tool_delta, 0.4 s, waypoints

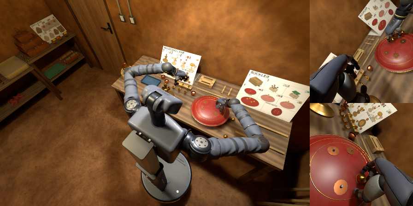R 402 1068 695, 0 100 0, -19 0 98, 27, tips 15 20 124, 15 80 126, 6 43 75, -10 40 66, -22 39 60. L 102 853 805, 0 100 0, -90 0 -44, 29, tips 16 -17 107, 17 -77 108, 6 -44 74, -10 -40 66, -21 -39 60. Base. Camera 1165, -10 80 59, 99 12 0

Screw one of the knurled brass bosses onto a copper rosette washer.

R480485500500500501499t500500500i498499500m500500499r500500500l500500500 L501499500500500500500t500501500i500500500m500500500r500500500l500500500 B500500500
